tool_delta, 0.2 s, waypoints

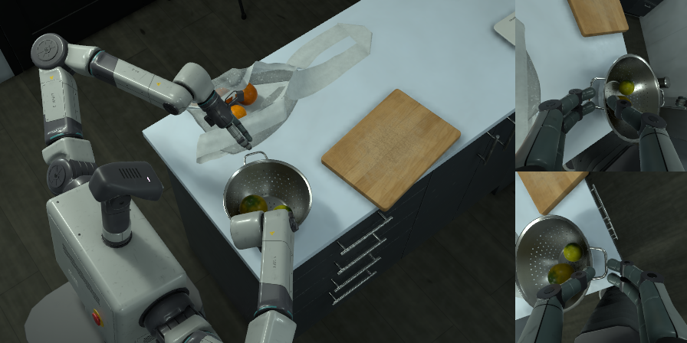R -5 1546 720, 27 91 32, 26 26 -93, 16, tips 0 -17 146, 12 16 147, -12 16 147. L -89 1546 1015, 56 77 -31, 23 -50 -84, 16, tips 0 17 145, 12 -16 147, -12 -16 147. Camera 1722, -3 86 51, 100 4 0

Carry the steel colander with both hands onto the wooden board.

R494506517500507500501t500500500i500500500m500500500 L494491517500503500501t500499500i500500500m500500500
